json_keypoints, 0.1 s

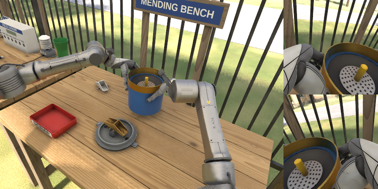R 786 -164 144, 17 70 -70, 97 -25 -2, 104, tips 8 -18 130, 26 116 134, 6 113 135, -11 113 131. L 814 -56 146, -19 -67 -72, -97 25 3, 104, tips 8 16 131, 25 -115 134, 7 -113 136, -11 -113 131. Base. Camera 107 -357 640, 75 29 -59, 40 -92 5
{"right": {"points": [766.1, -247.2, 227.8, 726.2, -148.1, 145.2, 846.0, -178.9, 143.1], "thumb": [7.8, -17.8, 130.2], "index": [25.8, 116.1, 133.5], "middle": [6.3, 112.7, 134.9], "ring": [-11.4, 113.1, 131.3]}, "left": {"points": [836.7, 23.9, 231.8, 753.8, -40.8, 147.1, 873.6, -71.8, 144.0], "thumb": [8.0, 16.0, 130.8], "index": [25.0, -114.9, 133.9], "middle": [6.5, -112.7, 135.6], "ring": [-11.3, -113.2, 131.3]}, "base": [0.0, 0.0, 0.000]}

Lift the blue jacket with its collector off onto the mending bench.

{"right": {"points": [766.6, -241.3, 192.7, 728.7, -142.0, 110.4, 846.0, -172.6, 108.7], "thumb": [12.8, 16.8, 137.2], "index": [26.7, 88.8, 139.4], "middle": [6.5, 112.7, 135.4], "ring": [-11.4, 113.0, 131.4]}, "left": {"points": [833.0, 16.0, 196.6, 753.0, -49.3, 111.6, 867.6, -79.8, 109.8], "thumb": [11.9, -13.6, 137.7], "index": [27.0, -88.6, 139.9], "middle": [6.5, -112.4, 135.3]}, "base": [0.2, 0.0, 0.000]}
